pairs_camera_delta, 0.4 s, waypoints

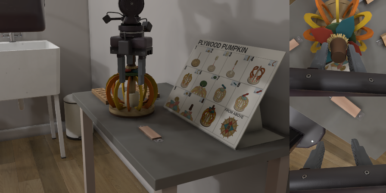R -38 -49 909, 0 96 27, 90 12 -41, 50. L -49 -133 1151, 0 96 28, 22 -27 94, 35. Base. Camera 1146, 0 -96 -28

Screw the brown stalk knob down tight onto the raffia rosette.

R: position x=+0 y=+0 z=+0 | L: position x=+0 y=+0 z=+1 rotation rx=+0.1 ry=-5.9 rz=-1.7 grip=-21 | base forward=+0 left=+0 turn_left=+0.0
